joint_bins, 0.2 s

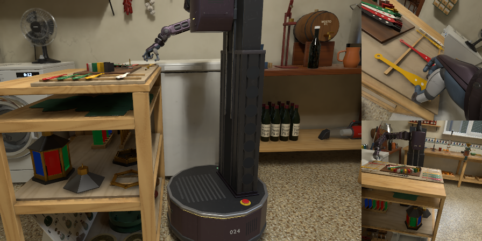R joints 99 124 -119 114 85 -35 1, 264 -465 866, 3 17 -99, 98 -18 0, 25, tips 14 13 90, 13 65 91, 5 36 62, -8 34 55, -18 32 50. Torso joints 652. Base. Camera 419 1175 944, -19 -94 -27, -98 20 -2

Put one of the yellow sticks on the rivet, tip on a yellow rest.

130 125 118 125 124 136 130 59 128 130 128 128 126 128 128 128 128 128 128 128 128 128 128 128 128 128 128
